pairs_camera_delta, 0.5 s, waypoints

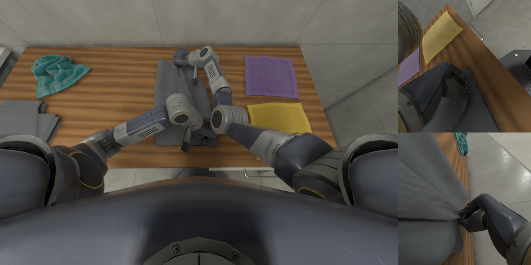R -100 -366 758, -13 -23 97, -95 -24 -18, 0, tips 17 39 124, 23 53 126, 5 52 126, -12 47 122, -27 49 109. L 18 28 602, -17 36 92, -98 -6 -17, 0, tips 14 -44 124, 20 -59 125, 4 -58 125, -13 -54 121, -28 -56 109. Base. Head 0 69. Camera 1405, 0 -36 -93

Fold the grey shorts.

R: position x=+10 y=-1 z=+0 rotation rx=+0.0 ry=+0.0 rz=+0.1 grip=+46 thumb thumb_x=-3 thumb_y=-22 thumb_z=+0 index index_x=-4 index_y=+28 index_z=-2 middle middle_x=-1 middle_y=+24 middle_z=-1 ring ring_x=+0 ring_y=+25 ring_z=+0 little little_x=-1 little_y=+27 little_z=+0 | L: position x=+9 y=+1 z=+1 rotation rx=+0.3 ry=+0.2 rz=+0.1 grip=+45 thumb thumb_x=+1 thumb_y=+27 thumb_z=+0 index index_x=+1 index_y=-16 index_z=+0 middle middle_x=+0 middle_y=-17 middle_z=+0 ring ring_x=+0 ring_y=-21 ring_z=+1 little little_x=+0 little_y=-21 little_z=-1 | base forward=+0 left=+0 turn_left=+0.0 | head pan=+0.1 tilt=-0.1
